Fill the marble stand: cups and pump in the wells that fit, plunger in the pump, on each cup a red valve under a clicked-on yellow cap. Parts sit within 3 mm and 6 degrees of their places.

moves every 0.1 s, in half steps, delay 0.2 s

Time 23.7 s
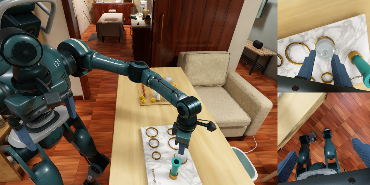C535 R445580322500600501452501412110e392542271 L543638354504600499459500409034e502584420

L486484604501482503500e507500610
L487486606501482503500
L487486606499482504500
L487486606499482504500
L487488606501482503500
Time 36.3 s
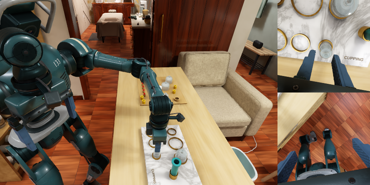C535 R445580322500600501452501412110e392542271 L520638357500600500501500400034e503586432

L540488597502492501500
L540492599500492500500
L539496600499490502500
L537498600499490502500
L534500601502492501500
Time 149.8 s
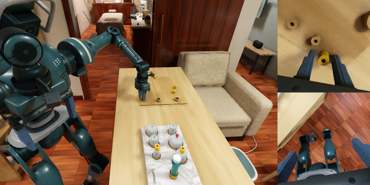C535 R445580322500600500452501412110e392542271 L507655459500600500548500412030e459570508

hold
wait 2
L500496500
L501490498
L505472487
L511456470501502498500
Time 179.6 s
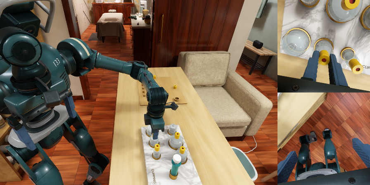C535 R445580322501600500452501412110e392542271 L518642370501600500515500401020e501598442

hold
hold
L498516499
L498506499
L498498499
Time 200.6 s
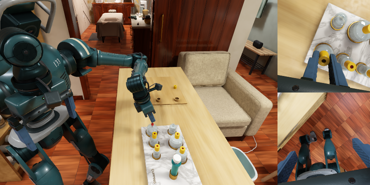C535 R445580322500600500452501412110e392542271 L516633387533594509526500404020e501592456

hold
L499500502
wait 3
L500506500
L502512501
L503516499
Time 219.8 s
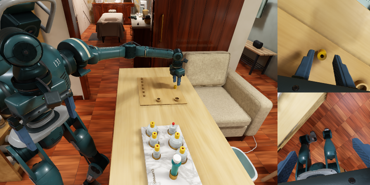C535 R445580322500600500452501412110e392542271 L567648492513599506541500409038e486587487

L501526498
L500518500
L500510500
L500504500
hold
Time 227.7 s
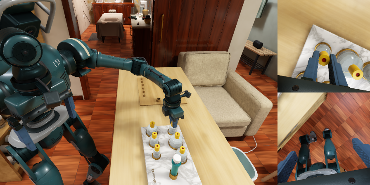C535 R445580322500600500452501412110e392543271 L542642387514599504529500404020e501596451

hold
hold
hold
L502504501
L502506501
L500506500
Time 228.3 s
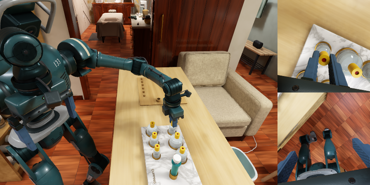C535 R445580322500600500452501412110e392542271 L542641387513599504528500404020e501596451

L500502500500500500512
hold
L500500500
hold
L500498500
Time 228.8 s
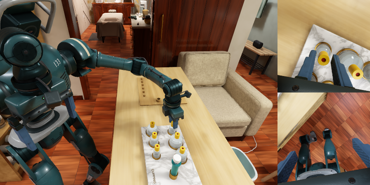C535 R445580322500600500452501412110e392542271 L542642387513599504528500404032e501596451

L500482500
L500460500500500500507
L497432501e507468498
L495414502500498500517e509456499
L482404508e507448509
L463408518500500500511e504440523
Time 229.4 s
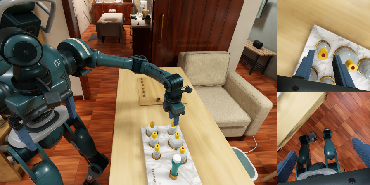C535 R445580322500600500452501412110e392542271 L542633387513599504528500404039e502593450

L442422529e496436544
Re500496500 L424442537500500500509e489436558
L412456541e482440559
L409466542501498503507e479454554
L415470538e480470546
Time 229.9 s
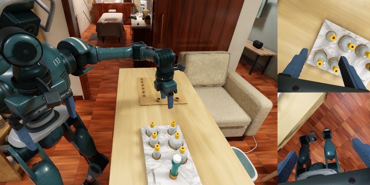C535 R445580322500600500452501412110e392542271 L529610392515599504528499404067e501576459

L423474535499500504505e481478540
L435480529e483488532
L451484522e488490521
L465488514502500501500e493492512
L477492509e495488509
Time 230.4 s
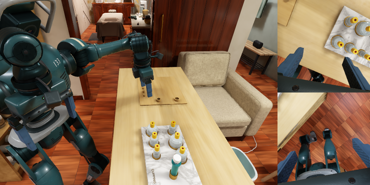C535 R445580322500600500452501412110e392542271 L506602403514599503529499404079e495568473

L490496505
hold
hold
hold
hold
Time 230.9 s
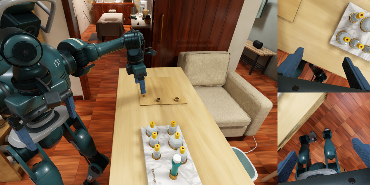C535 R445580322500600500452501412110e392542271 L502600405514599504529500404079e494566474

hold
hold
hold
hold
hold
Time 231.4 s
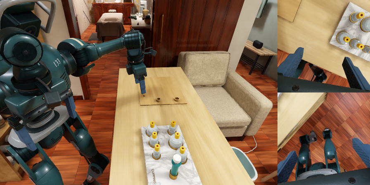C535 R445580322500600500452501412110e392542271 L502600405514599504529500404079e494566474

hold
hold
hold
hold
hold
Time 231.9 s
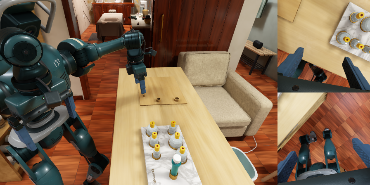C535 R445580322500600500452501412110e392542271 L502600405514599504529500404079e494566474

done
